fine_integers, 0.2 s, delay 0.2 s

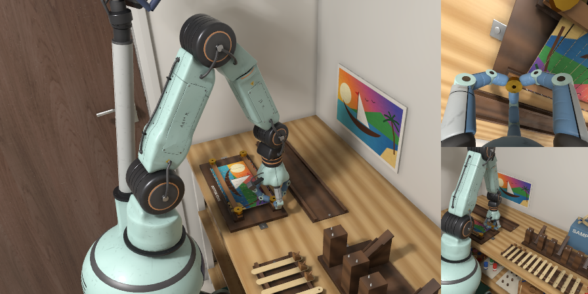R 307 74 814, 1 0 -100, 9 100 0, 20, tips 0 -20 131, 16 8 132, -15 7 131. Base. Camera -62 -901 1691, 19 82 -54, 95 -28 -10
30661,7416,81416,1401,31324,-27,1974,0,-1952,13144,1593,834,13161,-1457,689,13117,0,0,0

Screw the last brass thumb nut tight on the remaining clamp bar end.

30604,7311,81406,15721,27154,-68,508,0,-1051,12588,285,147,12307,-275,130,12283,-9,3,1
